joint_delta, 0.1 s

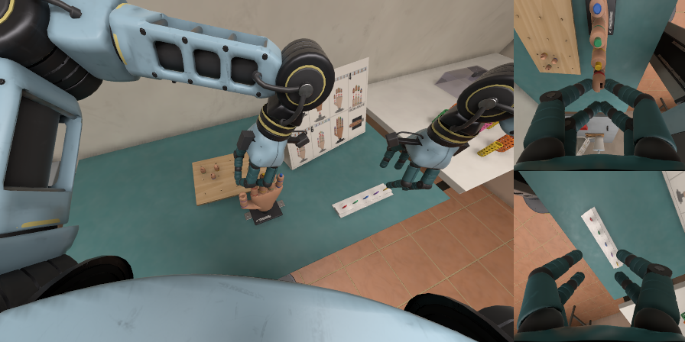R joints 116 79 -107 122 -82 95 -135, 390 -319 201, 0 0 -100, 100 -4 0, 45, tips 19 -31 131, 19 31 131, -19 31 131, -19 -31 131. L joints 117 14 -98 107 -58 102 -65, 316 48 248, -14 34 -93, -91 -42 -2, 12, tips 19 13 130, 19 -15 130, -19 -3 129, -19 7 130. Torso joints 658. Base. Camera 123 6 566, 55 6 -83, 10 -99 0

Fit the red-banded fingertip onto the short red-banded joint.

R500499500499500500499500t500499500i500501500m500501500r500500500 L493501494506491491503488t500488495i500519491m500515492r500484492 B500500500
